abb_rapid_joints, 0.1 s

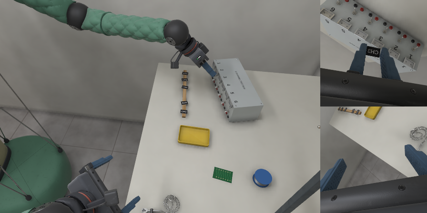R joints 6 45 5 104 -93 71 -19, 734 -461 165, 47 67 -58, 55 -73 -40, 110. L joints 50 10 -45 70 21 -63 55, 1051 -17 123, 67 -17 -73, -12 94 -33, 26. Torso joints 773. Camera 818 -723 726, 3 66 -75, 100 -5 0
T_ROB_R: MoveAbsJ [6.4,45.3,4.7,104.1,-92.8,70.9,-18.6], vmax, fine, tool0;
T_ROB_R: g_MoveTo 110.0;
T_ROB_L: MoveAbsJ [50.4,9.7,-45.3,70.1,21.3,-62.7,54.9], vmax, fine, tool0;
T_ROB_L: g_MoveTo 26.1;
Set_torso [772.7];

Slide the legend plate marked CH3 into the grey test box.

T_ROB_L: MoveAbsJ [51.2,9.4,-48.9,67.8,12.7,-58.5,54.4], vmax, fine, tool0;
T_ROB_L: g_MoveTo 20.6;
